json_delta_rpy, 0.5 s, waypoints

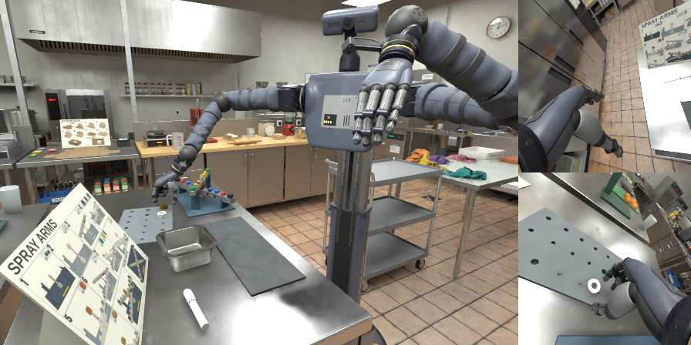R 455 -581 969, -1 2 -100, 74 -67 -2, 31, tips 15 15 125, 15 79 126, 6 43 74, -10 40 66, -22 40 60. L 565 237 1327, 0 0 -100, -100 0 0, 96, tips 15 12 123, 21 -106 124, 4 -106 125, -13 -107 122, -28 -104 102. Base. Camera 1100 383 1392, -77 -58 -26, -60 80 1

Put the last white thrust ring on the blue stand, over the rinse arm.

{"right": {"position": {"x": 8.8, "y": -4.8, "z": -11.5}, "rotation": {"roll": -0.1, "pitch": -0.3, "yaw": -0.2}, "thumb": {"thumb_x": 0.1, "thumb_y": 0.1, "thumb_z": 0.0}, "index": {"index_x": -0.1, "index_y": -0.1, "index_z": 0.0}, "middle": {"middle_x": 0.0, "middle_y": 0.0, "middle_z": 0.1}, "ring": {"ring_x": 0.0, "ring_y": 0.0, "ring_z": -0.5}, "little": {"little_x": 0.1, "little_y": 0.0, "little_z": 0.1}}, "left": {"position": {"x": -1.3, "y": 0.1, "z": 0.7}}, "base": {"forward": -0.2, "left": 0.0, "turn_left": 0.0}}
